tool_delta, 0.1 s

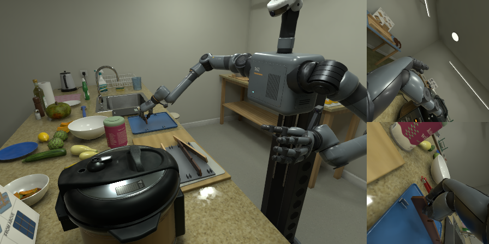R -268 504 1289, -20 91 37, -91 -4 -41, 1, tips 17 37 123, 24 56 125, 6 54 124, -14 42 57. L 229 247 483, -98 -17 7, 6 6 100, 96, tips 17 13 122, 29 -106 123, 6 -107 125, -18 -107 121. Base. Camera 598, -1 39 92, 100 2 0

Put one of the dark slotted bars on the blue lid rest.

R506491510498500496499t507535482i498480490m500483490r500499500 L500500500
